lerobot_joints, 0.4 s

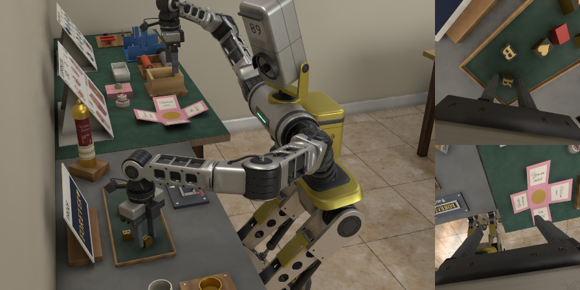R joints 166 60 -129 99 -52 115 -145, 319 -340 266, 0 0 -100, 0 -100 0, 110. L joints 106 45 -106 82 -78 88 -16, 514 272 29, 0 0 -100, -77 -64 0, 37. Torso joints 232. Base. Camera 590 1306 823, -22 -86 -46, -97 26 -2
{"right_j1.pos": 166.3, "right_j2.pos": 59.9, "right_j3.pos": -128.9, "right_j4.pos": 98.6, "right_j5.pos": -51.9, "right_j6.pos": 115.3, "right_j7.pos": -145.2, "right_grip.pos": 100, "left_j1.pos": 106.4, "left_j2.pos": 45.2, "left_j3.pos": -105.6, "left_j4.pos": 81.6, "left_j5.pos": -78.1, "left_j6.pos": 88.0, "left_j7.pos": -15.8, "left_grip.pos": 34, "t1.pos": 232.3, "forward.pos": 0.0, "left.pos": 0.0, "turn_left.pos": 0.0}

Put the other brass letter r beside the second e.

{"right_j1.pos": 166.3, "right_j2.pos": 59.9, "right_j3.pos": -128.9, "right_j4.pos": 98.6, "right_j5.pos": -51.9, "right_j6.pos": 115.3, "right_j7.pos": -145.2, "right_grip.pos": 100, "left_j1.pos": 106.4, "left_j2.pos": 45.2, "left_j3.pos": -105.6, "left_j4.pos": 81.6, "left_j5.pos": -78.1, "left_j6.pos": 88.0, "left_j7.pos": -15.8, "left_grip.pos": 0, "t1.pos": 232.3, "forward.pos": -0.2, "left.pos": -0.1, "turn_left.pos": 0.0}
